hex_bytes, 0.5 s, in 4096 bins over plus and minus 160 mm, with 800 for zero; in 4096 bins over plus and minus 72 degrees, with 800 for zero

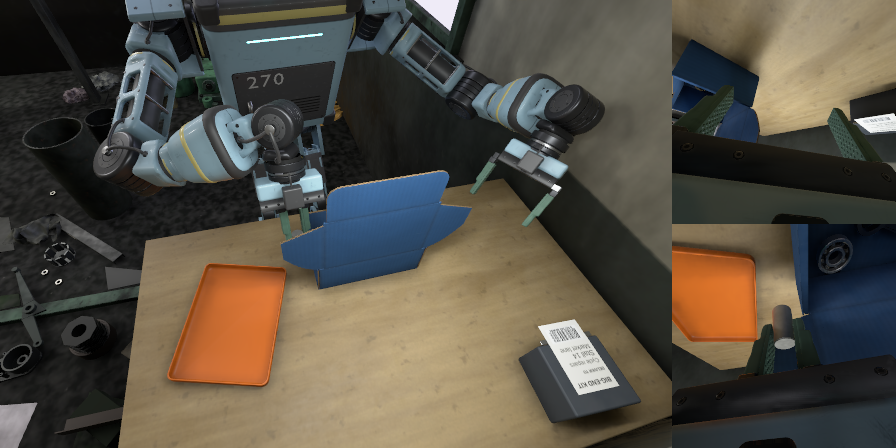R -57 489 353, 12 90 -41, 95 1 30, 22. L 360 485 446, -43 81 -40, 68 0 -73, 110. Base. Camera 1483, 2 78 62, 100 -3 0

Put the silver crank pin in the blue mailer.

74DDBC84A81D7F9845E61800800800800800800000800800800
